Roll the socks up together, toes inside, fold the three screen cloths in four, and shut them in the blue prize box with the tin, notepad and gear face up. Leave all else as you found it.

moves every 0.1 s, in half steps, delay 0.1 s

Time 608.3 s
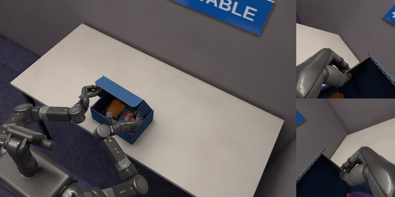C554 R499824456534530589593500464000t515537624i521552626m504550623r488548621l472549609e498843365 L445824495575529559562500422000t515461624i521447626m504448625r488451621l473452609e351832456

R489520494e483522486 L496522490
R490518496e483520486 L497520492e492518486
R492518494e483520486 L497520492e494524483
R492520494e484522484 L497522492e494524483
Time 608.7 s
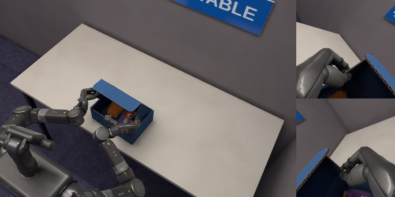C554 R497828454534530589593500464000t515537624i521552626m504550623r488548621l472549609e495848362 L444828493575530559562500421000t515461624i521447626m504448625r488451621l473452609e350835454

R493520496e483520486 L499522493e492516489
R493518496e483520486 L497520494e492510492
R494518497e483518486 L497520494
R494518497e483518486 L497520494
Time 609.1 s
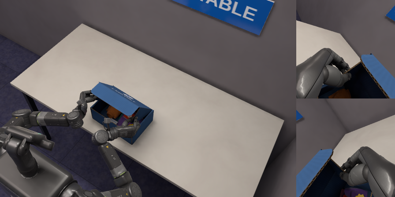C554 R496831452534530589594500465000t515537624i521552626m504549622r488548621l472549609e491852359 L442831492575529559562500421000t515461624i521447626m504448625r488451621l473452609e348838452

R494518497e483518486 L500522494
R494518497e483516486 L500522494e494516486
R494518497 L499522496497502503500e494522480
R496516499 L500520497e496520482
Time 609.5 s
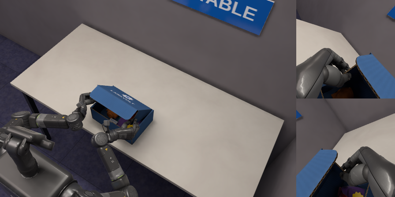C554 R495835451534530589594500465000t515536624i521552626m504549622r488548621l472549609e488855356 L441834491575530559562500421000t515461624i521447626m504448625r488451621l473452609e347841449

R497512500t502518493m500499500 Le497512489
L503508500
L503504500
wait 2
R500500503t501509497i499494498
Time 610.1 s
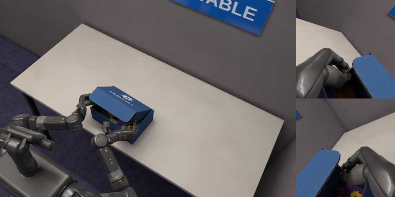C554 R495836451534530589594500465000t515536624i521552626m504549623r488548621l472549609e488855355 L441836491575530559562500421000t515461624i521447626m504448625r488451621l473452609e347842448

R501500501t500501500i500501500m500499500
Rt500499500m500501500r500501500l500501500 L501504501499500501500
R503500500t500501500m500501500
Rt500501499i500502500m500502500r500502500l500502500 L501502501
R503500500t500502499i500501500m500501500r500501500l500501500 L501502501500500500500t502485494r500503498
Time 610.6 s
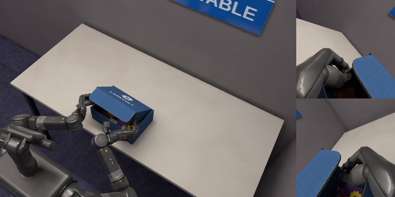C554 R495836451533531589594500465002t515533625i521552626m504550623r488549621l472550609e488855355 L441836491575531559562500422000t515462624i521447626m504448625r488450621l473452609e347842448

R503500500t500497499i500509501m500506500r500506500l500505500
R504500499t500499499i500509500m500504501r500506500l499505500 L501502501499500501500
Rt500494499i500517499m500510502r500511500l499513501 L501502501499498501500
R503498497t500499500i500513497m500504502r500506501l500507500
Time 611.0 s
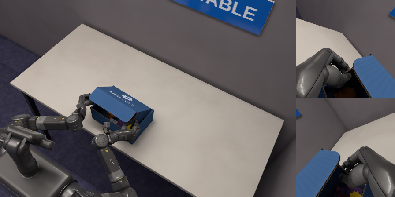C554 R495836451533531589594500466012t515531624i521560626m504556624r488556621l472557609e489855355 L441836491574530560563500422000t515462624i521448625m504448625r487451621l473452609e347842448

Rt500495501i500512498m500509502r499509501l501509500 L500502500
Rt500495501i500503500m500511501r499508500l501507500 L500502500499500501500
R503498500t500497500i500499501m500511500l500508500
Ri500497501m500505500r500504500
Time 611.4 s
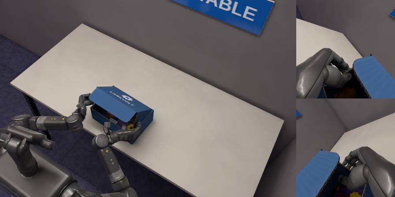C554 R496836451533531589594500466029t515526625i521570625m504569625r487566621l473568610e489855354 L440836491574530561564500423000t515462624i521448625m504448625r487451621l473452609e347843447

R501498499m500499500
hold
hold
hold
hold
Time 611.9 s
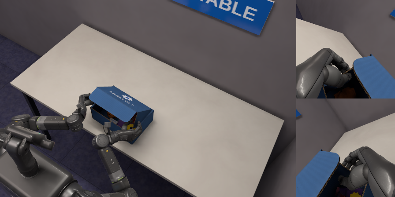C554 R496836451533531589594500466027t515526624i521568626m504568625r488568622l472570609e489855354 L440836491574530561564500423000t515462624i521448625m504448625r487451621l473452609e347843447

R501500499
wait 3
R494496483
R489492466t500499500i500501500m500501500r500501500l500501500e490514479
R486490458e486518475 L500502500
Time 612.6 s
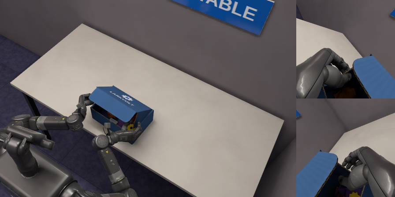C554 R495836447533531589594500466027t515526624i521568626m504568625r487568622l472570609e488856352 L440836491574530561564500423000t515462624i521448625m504448625r487451621l473452609e347843447

R486488460t500498500i500502500m500502500r500502500l500502500e482518476
R487488465i500501500m500501500l500501500e484514479
R490488467t500497500i500503500m500503500r500503500l500503500e483514480
R494484472494494494500e500506477
